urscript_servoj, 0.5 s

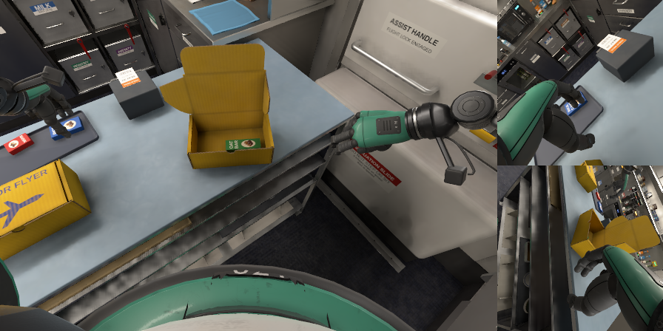R joints 52 74 -71 109 111 -41 -84, 429 -211 107, 34 9 -93, -4 100 9, 39, tips 15 20 124, 24 74 126, 6 74 125, -10 40 66, -22 39 60. L joints -18 69 13 111 41 -62 50, 444 470 135, 4 0 -100, -89 -46 -4, 56, tips 15 -11 125, 24 -82 126, 6 -83 126, -10 -40 66, -21 -39 60. Torso joints 363. Base. Head 4 56. Camera 82 5 557, 54 4 -84, 7 -100 0
servoj([0.9097, 1.2920, -1.2402, 1.9087, 1.9405, -0.7190, -1.4633]) # right
rq_move(150) # right
set_thumb([0.015, 0.020, 0.124]) # right
set_index([0.024, 0.074, 0.126]) # right
set_middle([0.006, 0.074, 0.125]) # right
set_ring([-0.010, 0.040, 0.066]) # right
set_little([-0.022, 0.039, 0.060]) # right
servoj([-0.3081, 1.2052, 0.2232, 1.9440, 0.7082, -1.0814, 0.8758]) # left
rq_move(106) # left
set_thumb([0.015, -0.011, 0.125]) # left
set_index([0.024, -0.082, 0.126]) # left
set_middle([0.006, -0.083, 0.126]) # left
set_ring([-0.010, -0.040, 0.066]) # left
set_little([-0.021, -0.039, 0.060]) # left
set_torso([0.363])
set_base([0.000, 0.000, 0.0000])
set_head([0.0668, 0.9771])

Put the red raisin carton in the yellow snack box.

servoj([0.9117, 1.2932, -1.2396, 1.9107, 1.9390, -0.7204, -1.4602]) # right
rq_move(149) # right
set_little([-0.021, 0.039, 0.060]) # right
servoj([-0.0664, 1.2690, 0.0762, 1.4810, 0.8537, -0.9906, 0.7474]) # left
rq_move(105) # left
set_torso([0.362])
set_base([0.000, 0.000, 0.0002])
